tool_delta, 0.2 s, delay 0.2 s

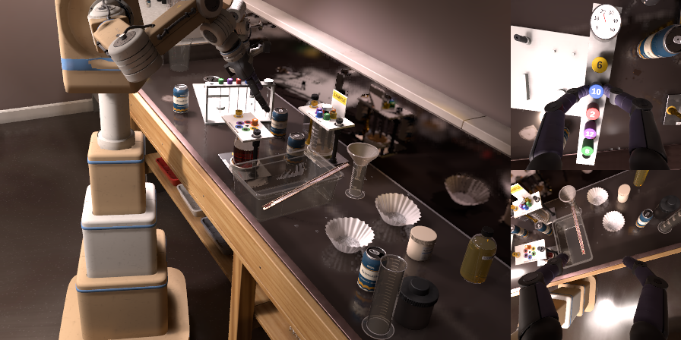R 57 573 1370, 51 82 25, 19 18 -97, 84, tips 0 -51 146, 0 50 146. L 25 864 2237, 19 98 8, 38 0 -92, 16, tips 0 17 146, 0 -15 146. Base. Camera 1059, 3 50 86, 100 -7 0

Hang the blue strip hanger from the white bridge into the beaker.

R500500500500500500501t500500500i500500500 L501500491500500500484t500482492i500524487 B500500500
